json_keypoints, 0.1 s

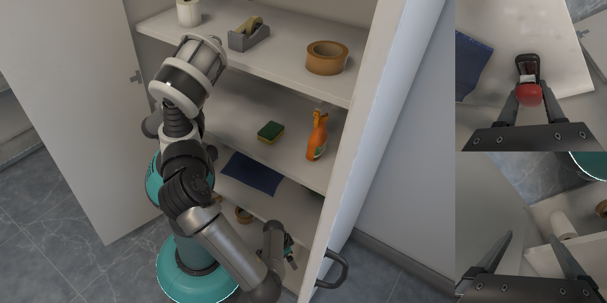R 329 -89 45, 30 7 -95, -29 96 -2, 80. L 63 475 18, -8 59 -80, -99 -16 -2, 38. Camera 94 -660 1170, 4 72 -70, 99 -10 -4
{"right": {"points": [292.8, -98.1, 158.6, 343.7, -137.1, 45.6, 314.4, -41.5, 43.6]}, "left": {"points": [72.4, 404.6, 114.4, 34.3, 470.6, 17.4, 91.1, 479.8, 18.4]}}

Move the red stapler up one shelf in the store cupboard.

{"right": {"points": [292.6, -98.0, 158.4, 343.6, -137.0, 45.3, 314.3, -41.4, 43.4]}, "left": {"points": [67.6, 393.5, 128.7, 31.8, 460.5, 32.3, 82.6, 469.2, 33.3]}}
